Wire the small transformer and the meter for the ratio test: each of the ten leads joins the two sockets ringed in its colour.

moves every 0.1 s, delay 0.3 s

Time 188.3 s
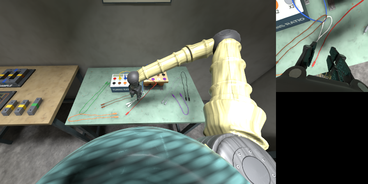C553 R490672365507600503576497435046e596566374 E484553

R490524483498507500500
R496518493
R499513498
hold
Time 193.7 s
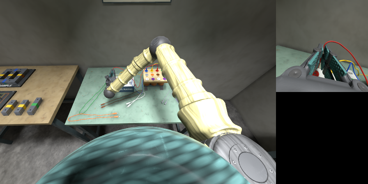C553 R441658427498500600600501502006e527574382 E484553

hold
hold
R501505500
R501508500500501499500
R501507500
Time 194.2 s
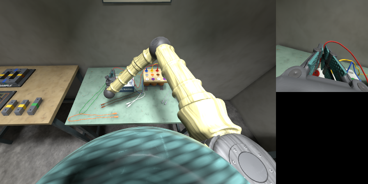C553 R441659427498500600600501502006e527574382 E484553

R500505500
R500504500
R500504499
R500504500
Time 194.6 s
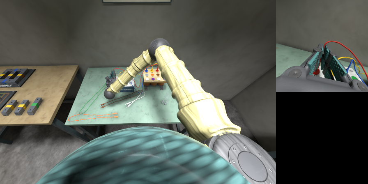C553 R441662427499500600600500501006e526576382 E484553

R500504500
hold
hold
R500504500
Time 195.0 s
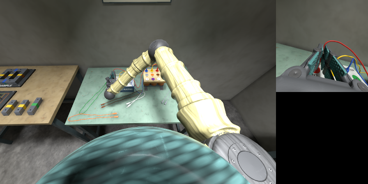C553 R441663427499500600600500501006e526578382 E484553

R500508500
R501510500
R501511500498500500500
R501513500496500500500
R501514500
